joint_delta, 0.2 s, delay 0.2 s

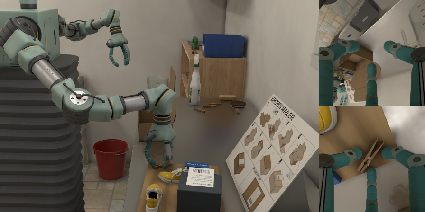R joints 49 36 -47 75 93 -116 -53, 553 -316 903, 0 -1 -100, -45 89 -1, 39, tips 0 -27 146, 24 13 146, -24 14 147. L joints 9 78 6 130 127 -109 -30, 360 369 1125, 24 -25 -94, 30 94 -17, 46, tips 0 31 147, 27 -15 146, -27 -16 147. Torso joints 498. Base. Camera 532 -1518 1487, 1 95 -30, 100 0 2

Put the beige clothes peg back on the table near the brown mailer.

R500500500499499500500486t500508501i494497501m507496500 L501500499500500500500499t500500500i500500500m500500500 B500500500
